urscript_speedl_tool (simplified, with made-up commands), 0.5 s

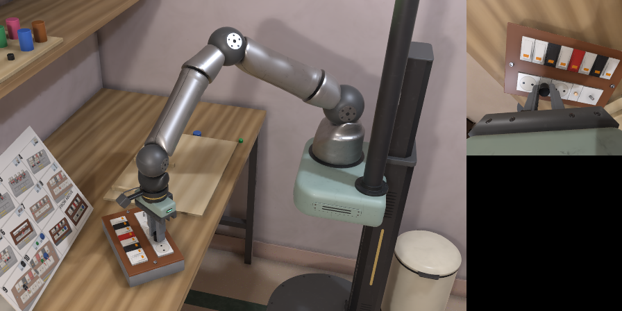R -174 928 1093, 0 100 0, -70 0 71, 21. Base. Camera 996, 1 53 85, 100 -2 0

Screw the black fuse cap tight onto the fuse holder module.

speedl(in_tool([0.000, -0.001, 0.002, -0.01, 0.00, 1.98]), a=5)
rq_move(215)
set_base([0.000, 0.000, 0.000])
